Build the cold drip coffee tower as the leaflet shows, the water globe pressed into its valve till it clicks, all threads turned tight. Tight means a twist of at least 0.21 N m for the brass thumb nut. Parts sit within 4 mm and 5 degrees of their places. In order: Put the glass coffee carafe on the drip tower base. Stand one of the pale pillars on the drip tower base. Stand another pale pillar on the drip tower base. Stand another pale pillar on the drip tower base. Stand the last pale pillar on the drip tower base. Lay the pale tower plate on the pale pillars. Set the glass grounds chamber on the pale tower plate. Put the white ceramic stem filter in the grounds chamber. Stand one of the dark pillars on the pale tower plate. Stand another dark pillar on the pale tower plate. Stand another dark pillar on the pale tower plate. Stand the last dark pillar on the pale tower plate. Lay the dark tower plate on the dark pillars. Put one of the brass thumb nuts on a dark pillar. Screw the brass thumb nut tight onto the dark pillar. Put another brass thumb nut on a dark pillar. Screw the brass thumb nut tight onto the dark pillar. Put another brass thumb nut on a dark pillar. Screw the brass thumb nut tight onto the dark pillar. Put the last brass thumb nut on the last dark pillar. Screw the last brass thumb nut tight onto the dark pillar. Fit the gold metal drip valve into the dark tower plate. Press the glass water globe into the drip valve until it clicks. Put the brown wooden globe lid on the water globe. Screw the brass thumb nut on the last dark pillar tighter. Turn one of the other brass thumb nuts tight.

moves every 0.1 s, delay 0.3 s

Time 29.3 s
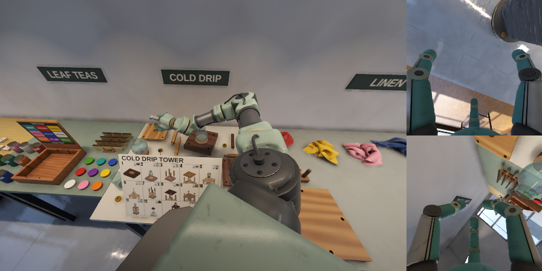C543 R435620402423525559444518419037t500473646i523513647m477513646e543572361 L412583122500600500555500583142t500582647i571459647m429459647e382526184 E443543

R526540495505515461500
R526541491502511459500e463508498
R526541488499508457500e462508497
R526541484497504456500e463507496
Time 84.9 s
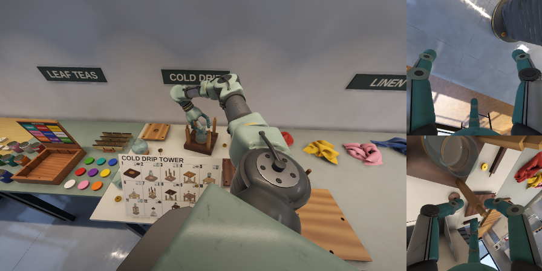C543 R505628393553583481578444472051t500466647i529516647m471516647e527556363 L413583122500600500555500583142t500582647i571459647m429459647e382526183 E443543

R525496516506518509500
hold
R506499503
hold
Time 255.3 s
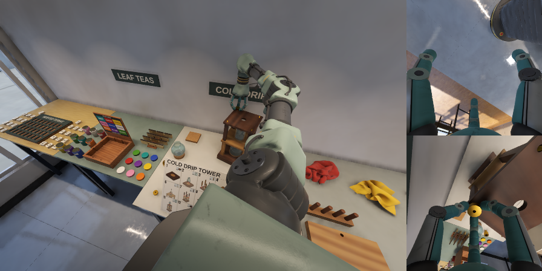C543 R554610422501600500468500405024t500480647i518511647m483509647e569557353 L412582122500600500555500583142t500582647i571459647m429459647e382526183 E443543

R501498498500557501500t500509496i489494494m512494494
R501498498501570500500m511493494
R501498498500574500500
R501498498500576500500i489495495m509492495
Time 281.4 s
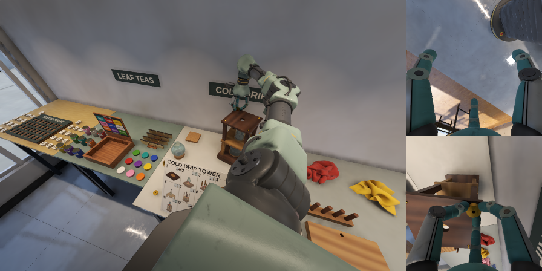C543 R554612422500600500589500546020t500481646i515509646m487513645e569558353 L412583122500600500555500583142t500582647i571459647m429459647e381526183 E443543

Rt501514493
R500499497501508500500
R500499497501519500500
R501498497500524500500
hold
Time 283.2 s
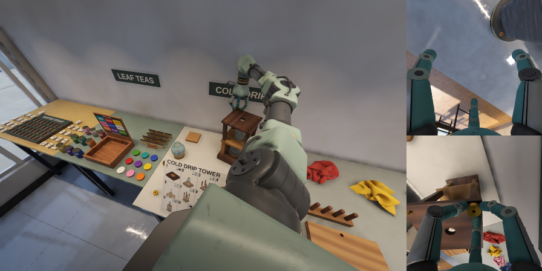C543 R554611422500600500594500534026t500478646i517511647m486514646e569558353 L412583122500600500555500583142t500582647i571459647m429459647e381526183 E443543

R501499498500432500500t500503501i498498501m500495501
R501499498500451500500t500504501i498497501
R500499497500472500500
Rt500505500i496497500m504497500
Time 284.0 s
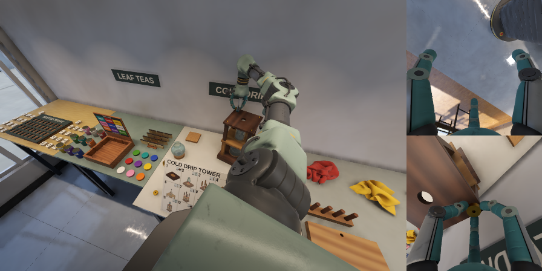C543 R554611422500600499509501600025t500479647i518510647m483510647e569559353 L412583122500600500555500583142t500582647i571459647m429459647e381526183 E443543

Rt500515492i482489489m518489489
Rm517490490
R500498497501504500500
R500498497501518500500
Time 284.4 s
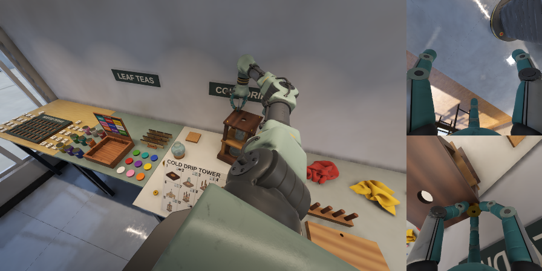C543 R554612422500600499509501600021t500481647i516510646m485509646e569559353 L412583122500600500555500583142t500582647i571459647m429459647e381526183 E443543

R501498497500535500500m516490491
R501498498500548500500
R500498498500551500500i482491490m514488491
R500498498500538500500i481493490m512486492
R500498497500522500500i479495490m509483492
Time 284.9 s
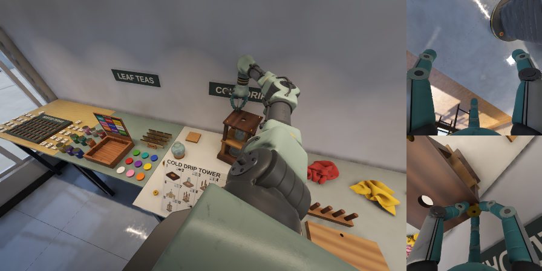C543 R554612422500600500524500597021t500481646i517508646m486511646e569558353 L412583122500600500555500583142t500582647i571459647m429459647e381526183 E443543

Ri478497490m507481492
R500498498i477498490m507480492
Ri476499490m506479492
hold
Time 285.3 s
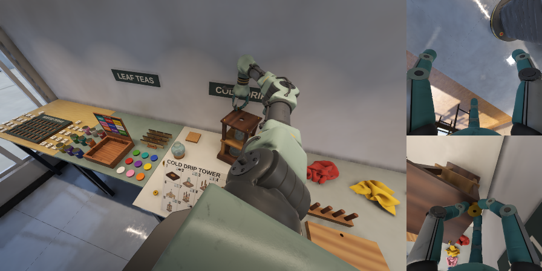C543 R554612422500600499564501577022t500481646i520505646m490514645e569558353 L412583122500600500555500583142t500582647i571459647m429459647e381526183 E443543

Rt501512494i475499489m512488492
hold
R500498498501508500500
R501498498501519500500t501512495i475499489m514490492
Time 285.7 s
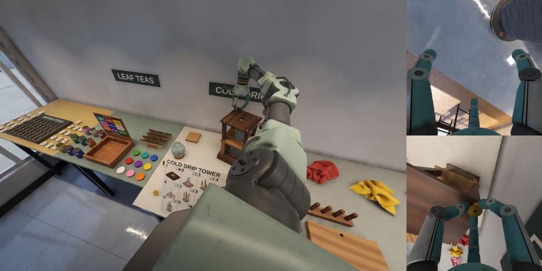C543 R554612422500600500566500575021t500482646i520506647m485507646e569558353 L412583122500600500555500583142t500582647i571459647m429459647e381526183 E443543

R501498498500524500500
R501499497500518500500
Rt501510495i476501489m515486490
hold
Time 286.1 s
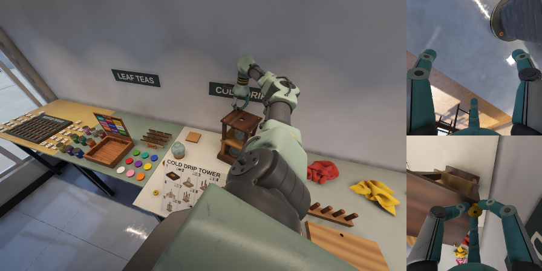C543 R554612422500600500574500568021t500483645i518506646m484509646e569558353 L412583122500600500555500583142t500582647i571459647m429459647e381526183 E443543

Rt501509496i475503489m515484490
hold
R501499498500503500500
R501499498500513500500
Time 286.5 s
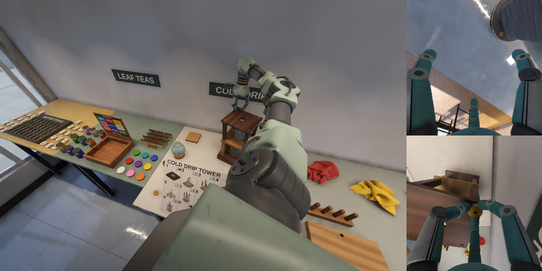C543 R554612422500600500581500559020t500484645i518506646m484511646e570558353 L413583122500600500555500583142t500582647i571459647m429459647e382526183 E443543

R501499498500523500500
R501499498500522500500
Rt501509495m514482489
hold
Rt501509496m513479490
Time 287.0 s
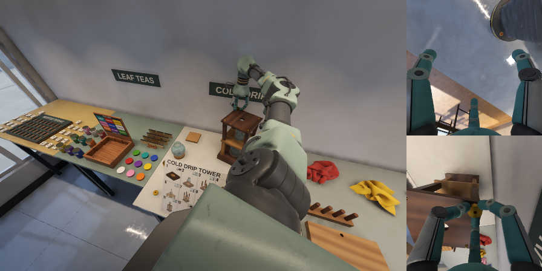C543 R554612422500600500588500547020t500484645i518505646m485512646e569558353 L413583122500600500555500583142t500582647i571459647m429459647e382526183 E443543

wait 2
Rt500505498i488500496m508491496
Rt500500499i500500501m501500500
Rt500499500i501501500m499501500
Rt500497500i502503500m497501500
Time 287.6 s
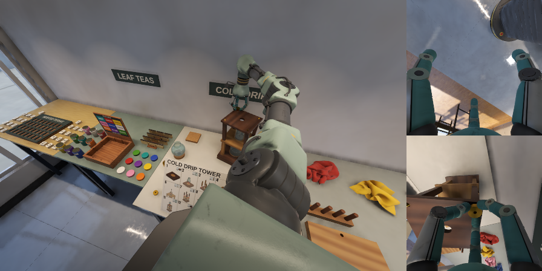C543 R554612422500600500592500540021t500484645i518504646m485513646e569558353 L413583122500600500555500583142t500582647i571459647m429459647e382526183 E443543

Rt500497500i502504500m496501500
Rt500491500i506508500m491502500
Rt500490500i505508500m492501500
Rt500493501i504507500m492500500
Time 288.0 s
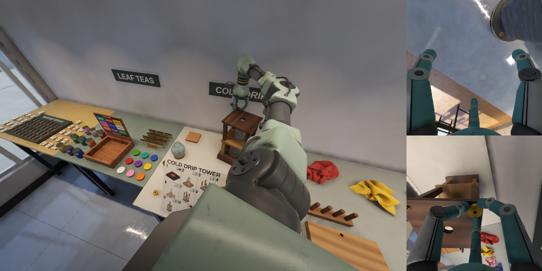C543 R554612422500600500592500540025t500481646i521504646m484515647e569558353 L413583122500600500555500583142t500582647i571459647m429459647e382526183 E443543

Ri501504500m494499500
hold
R501495498m499500500
R501491498i500501500m502500500
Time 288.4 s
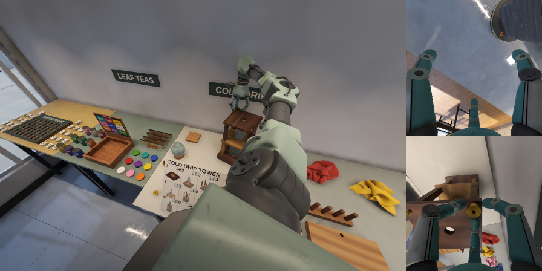C543 R554612422500600500592500539041t500471646i525512646m476516646e569558353 L412583122500600500555500583142t500582647i571459647m429459647e381526183 E443543

R501484498
R500477498
R500469490499496501500
R500461476497489503500
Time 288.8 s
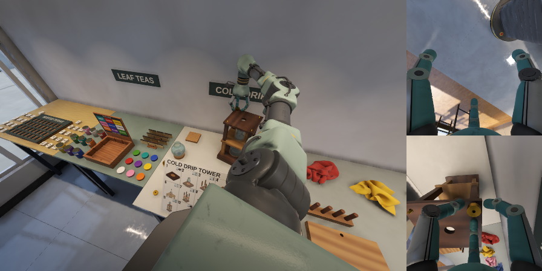C543 R554611422500600500592500539043t500471647i525514646m473515646e569558353 L412583122500600500555500583142t500582647i571459647m429459647e381526183 E443543

R500462465495478505500
R499472460493465507500
R497486461493455509500e521479486
R495497464493450511500
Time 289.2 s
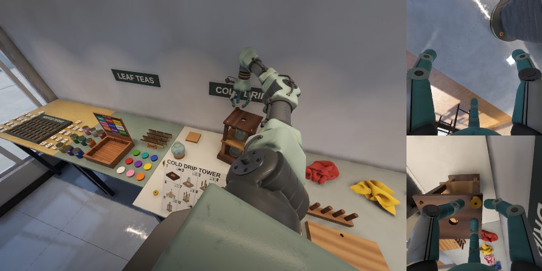C543 R554603420499600499590502543042t500471647i525514646m475515646e570556353 L412583122500600500555500583142t500582647i571459647m429459647e382526183 E443543

R493505467493448512500
R492510468493448513500
R492511470495452513500
R493511473496458512500
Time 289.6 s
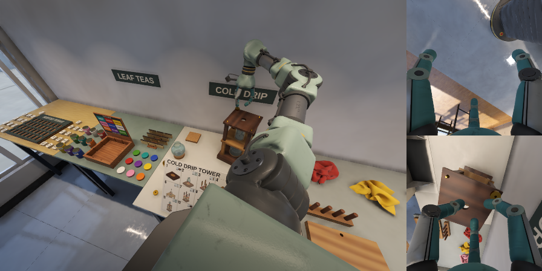C543 R552596408493599490563512577042t500471647i525515646m475515646e578547348 L412583122500600500555500583142t500582647i571459647m429459647e381526184 E443543

R495508479498469509500
R497505487499482506500
hold
R500500497
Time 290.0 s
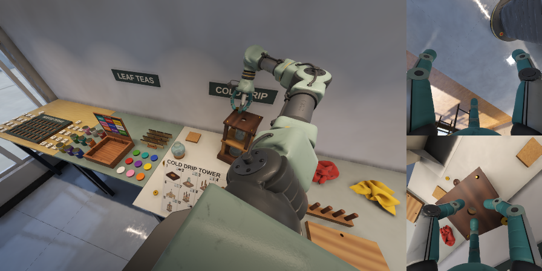C543 R550600398488597479512523597042t500471647i525515646m475515646e582545345 L412583122500600500555500583142t500582647i571459647m429459647e381526183 E443543

R500499498500499500500
hold
hold
B500500499
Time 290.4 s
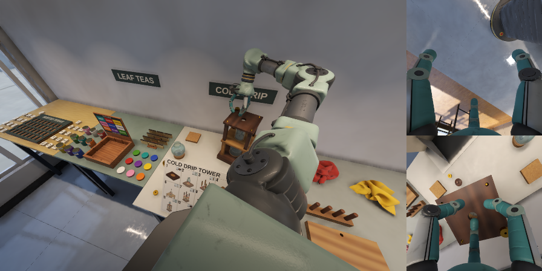C543 R549601396487596476495524597042t500471647i525515646m475515646e583545344 L412583122500600500555500583142t500582647i571459647m429459647e381526184 E443543

B500501489
B499504473
B498506455
B497508444
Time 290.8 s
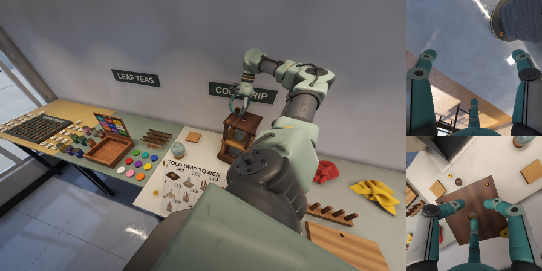C543 R549601395487596476495524597042t500471647i525515646m475515646e583545344 L412583122500600500555500583142t500582647i571459647m429459647e381526184 E443543

B497508440
B498508445
B499506456
B499503474
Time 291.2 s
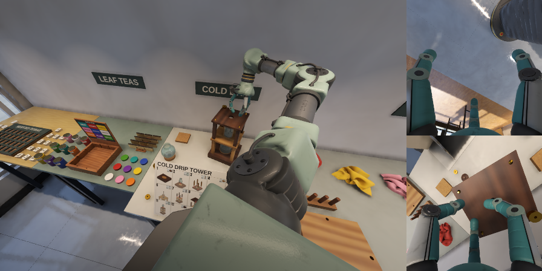C543 R549601395488596476495524597042t500471647i525515646m475515646e583545344 L412583122500600500555500583142t500582647i571459647m429459647e382526183 E443543

hold
hold
hold
R502498498
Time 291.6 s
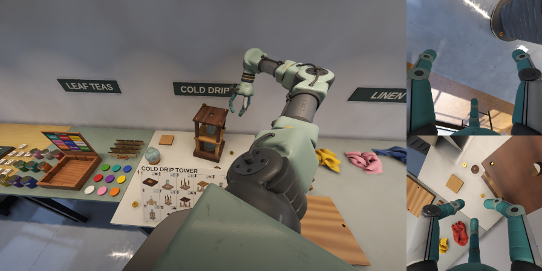C543 R549601396487596476495524597042t500471647i525515646m475515646e582545345 L412583122500600500555500583142t500582647i571459647m429459647e381526185 E443543

hold
hold
hold
hold
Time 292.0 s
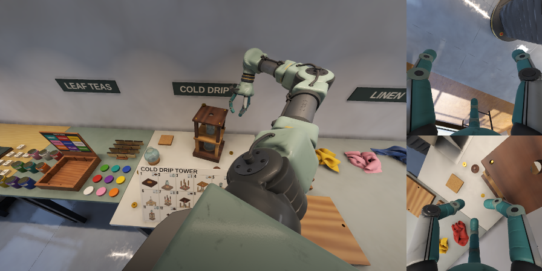C543 R549601395487596476495524597042t500471647i525515646m475515646e583545344 L412583122500600500555500583142t500582647i571459647m429459647e381526183 E443543

hold
hold
hold
hold
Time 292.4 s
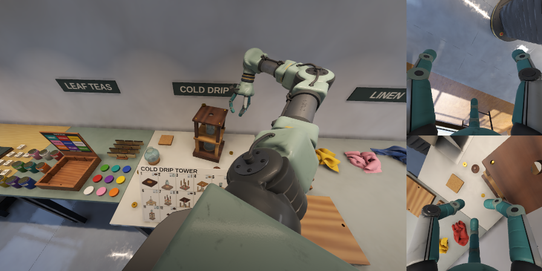C543 R549601396487596476495524597042t500471647i525515646m475515646e583545344 L412583122500600500555500583142t500582647i571459647m429459647e381526184 E443543

R509496501502490502500
R517495502505479504500
R519503497508466506500
R514514489510457507500
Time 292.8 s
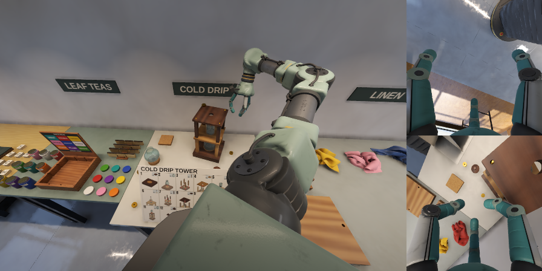C543 R549601396487596476494524597042t500471647i525515646m475515646e583545344 L412583122500600500555500583142t500582647i571459647m429459647e381526184 E443543

R505529478510452507500
R496539470510449507500
R488549463510448507500e521509482
R483554458510447507500e519514484
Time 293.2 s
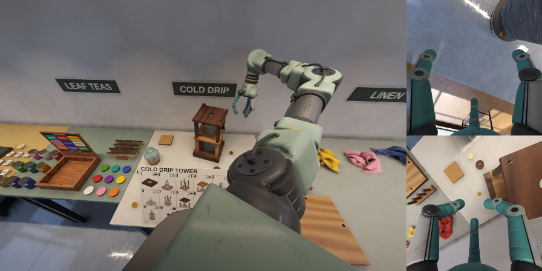C543 R554603395490597480458514590042t500471647i525515646m475515646e586544342 L412583122500600500555500583142t500582647i571459647m429459647e381526183 E443543

R479558456509448506500
R477560455508450505500
R476561455507452504500
R475561456507453503500
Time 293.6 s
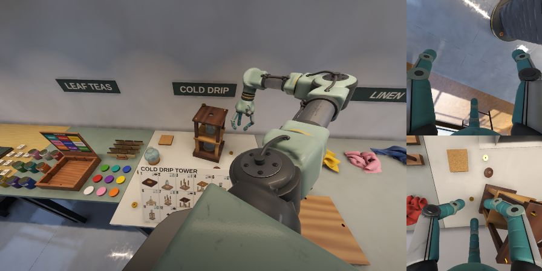C543 R550620384493599486415501552042t500471647i525515646m475515646e592546336 L412583122500600500555500583142t500582647i571459647m429459647e381526184 E443543

R475561456507455502500
R474562457506456502500e484516517
R475563458505457501500
R475564460505458501500
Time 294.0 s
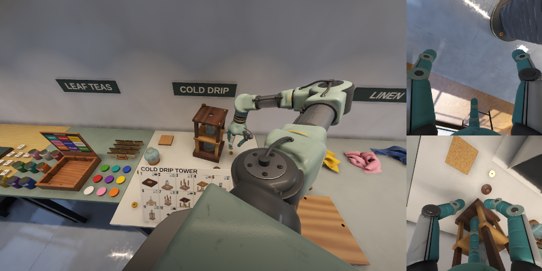C543 R543640370496599491400496501042t500471647i525515646m475515646e594550335 L412583122500600500555500583142t500582647i571459647m429459647e381526184 E443543

R477564462505458501500
R478563465505460500500
R482558470504464500500
R486549476503470500500
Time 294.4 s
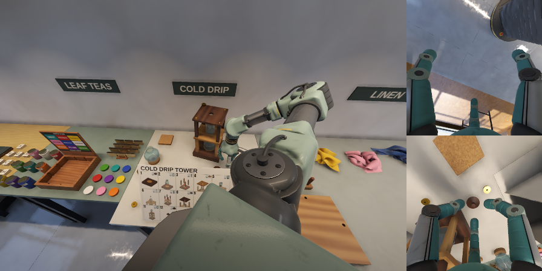C543 R534660358498600495411496454042t500471647i525515646m475515646e587555341 L412582122500600500555500583142t500582647i571459647m429459647e382525184 E443543

R492532485502481500500
R496516492501490500500
R499505497
hold
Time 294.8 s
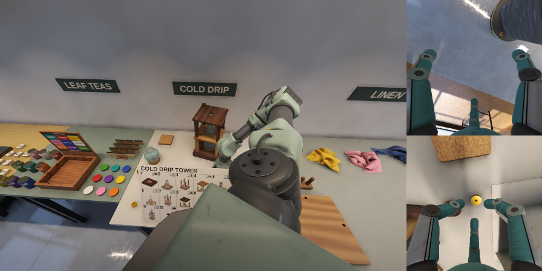C543 R529679348500600499436499423042t500471647i525515646m475515646e573563351 L412582122500600500555500583142t500582647i571459647m429459647e382525184 E443543

hold
hold
hold
hold
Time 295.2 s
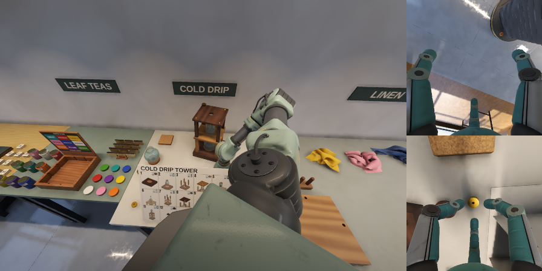C543 R528682347500600499440499420042t500471647i525515646m475515646e569566353 L413582122500600500555500583142t500582647i571459647m429459647e382525184 E443543

R500499500
R500499501
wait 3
R501508499501500500500
R501517499
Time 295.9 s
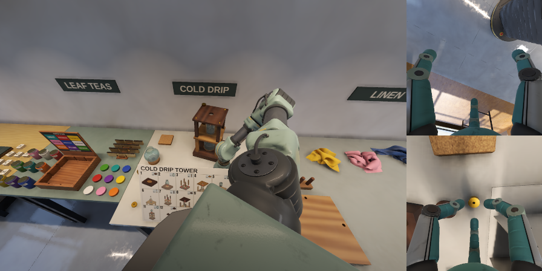C543 R528682348500600499440499420042t500471647i525515646m475515646e569566353 L412582122500600500555500583142t500582647i571459647m429459647e382525184 E443543

R501521498
R501518498
R501513499
R501509499e489506503
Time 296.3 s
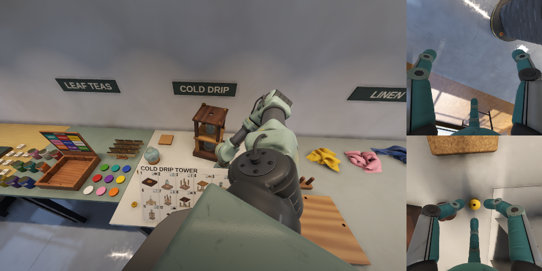C543 R528685348500600500440500420042t500471647i525515646m475515646e567567354 L412582122500600500555500583142t500582647i571459647m429459647e382525184 E443543

R501505499
hold
hold
Rt500504500i497498500m503498500
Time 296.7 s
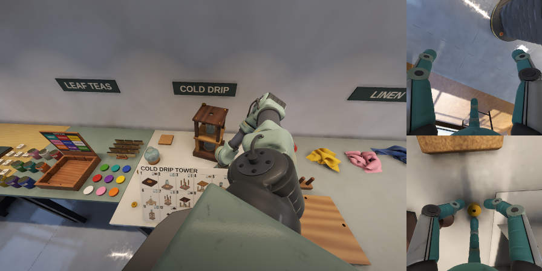C543 R528690348500600500440500420042t500471647i525515646m475515646e564571355 L412582122500600500555500583142t500582647i571459647m429459647e382525184 E443543

Rt500505500i496498500
Rt500505500m504498500
Rt500505500i496498500m504498500
Rt500505500i496498500m504498500
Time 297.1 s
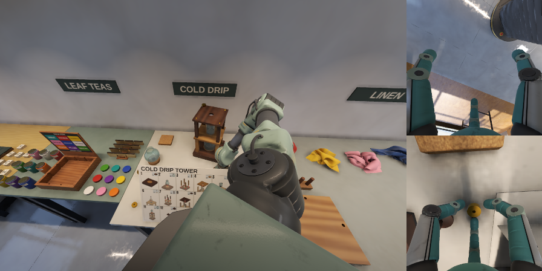C543 R528691348500600500440500420039t500473647i524514646m476514646e563571355 L413583122500600500555500583142t500582647i571459647m429459647e382526184 E443543

Rt500505500i496498500m504498500
Rt500505500i496498500m504497500
Rt500505500i496498500m504497500
Rt500500499i496497500m499500500
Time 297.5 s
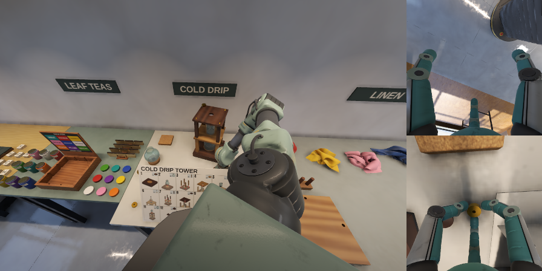C543 R528691348500600500440500420028t500479647i520511646m480512646e563571355 L413583122500600500555500583142t500582647i571459647m429459647e382526184 E443543

Rt500503498i497498498m503498498
Rt500507497i493496496m508495496
hold
hold
hold
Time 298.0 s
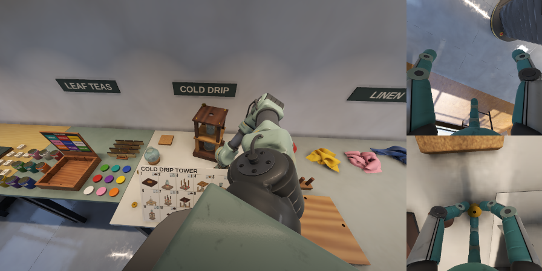C543 R528691348500600500440500420024t500481647i517510647m481511647e563571355 L412583122500600500555500583142t500582647i571459647m429459647e382526184 E443543

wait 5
R501496498
R501492498
R500485499
R501477500
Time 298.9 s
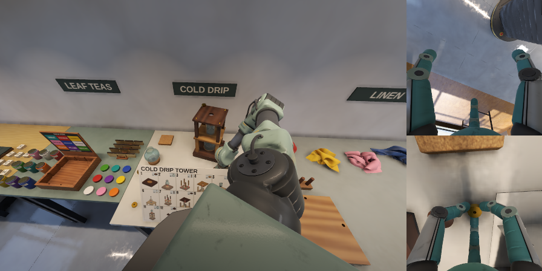C543 R528691348500600500440500420022t500483647i516510646m482511646e563571355 L412583122500600500555500583142t500582647i571459647m429459647e382526184 E443543

R504459505500498500500
R508442511500496500500
R511429518500491500500
R512424521500487500500t500506497i493496497m509494496
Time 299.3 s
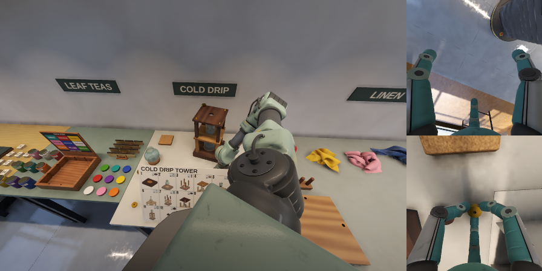C543 R528688348500600500440500420022t500483647i516510646m482511646e565569354 L413583122500600500555500583142t500582647i571459647m429459647e382526184 E443543

R511423525500483500500t500507496i491496496m510494495
R510423528500481500500t500508496i490495495m511493494
R509424532500479500500m511493495e531484473
R508425535500477500500e522489479
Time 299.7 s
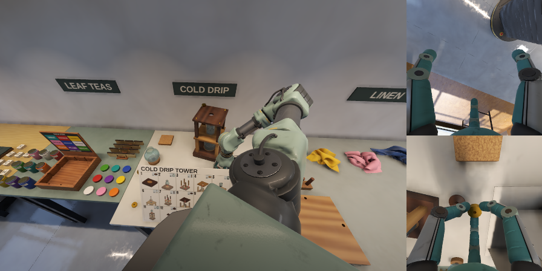C543 R531668353500600501446501416022t500483647i516510646m483511646e580558347 L413583122500600500555500583142t500582647i571459647m429459647e382526184 E443543

R507427538500476500500i491495496e514493486
R507428540499474500500e507496493
R506431544499473500500
R506433547500472500500
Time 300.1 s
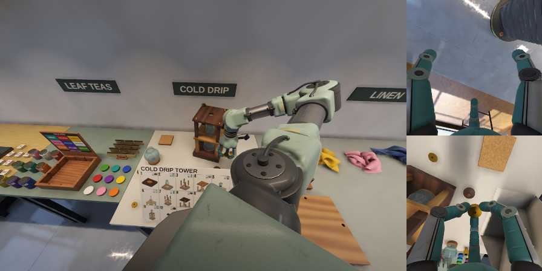C543 R534643363500600501466501406022t500483646i516510646m483510646e591552338 L412583122500600500555500583142t500582647i571459647m429459647e381526184 E443543

R504436551500470500500
R503440554500468500500
R502446560500466500500
R501454565500465501500
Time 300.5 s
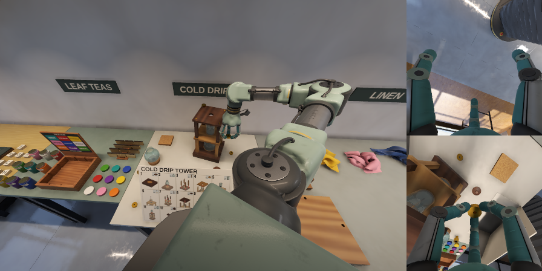C543 R536621377500600500495500400022t500483646i516510646m483510646e592551337 L412583122500600500555500583142t500582647i571459647m429459647e381526184 E443543

R500470569501465501500
R498487570501467500500
R498505562501473499500
R497516549501481499500
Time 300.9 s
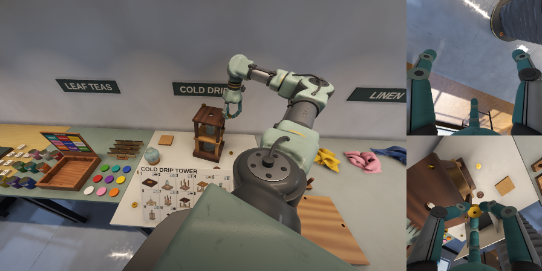C543 R537603397499600500531500405022t500483646i516510646m483510646e584552344 L412583122500600500555500583142t500582647i571459647m429459647e381526184 E443543

R498517530
hold
R501504504
hold
